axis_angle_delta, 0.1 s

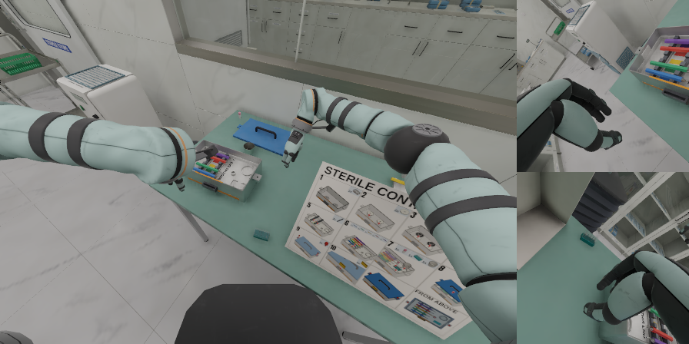R 540 -115 133, 0 0 -100, -76 65 0, 13, tips 13 21 104, 13 57 105, 5 36 62. L 385 201 228, 0 0 -100, -64 -77 0, 24, tips 12 -21 105, 18 -57 105, 4 -57 105. Base. Head 0 44. Camera 138 -6 582, 62 0 -78, 0 -100 0

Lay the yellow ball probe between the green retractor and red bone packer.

right position: 0.0 0.2 0.0; rotation: -0.93 0.28 0.24 0.2; gripper: 1.3; thumb: 0.0 0.0 0.0; index: 0.0 0.0 0.0; middle: 0.0 0.0 0.0
left position: 0.0 0.1 0.0; rotation: -0.99 0.08 -0.14 0.2; gripper: 2.3; thumb: 0.0 0.0 0.0; index: 0.0 0.0 0.0; middle: 0.0 0.0 0.0
base: -0.6 -0.8 -1.1
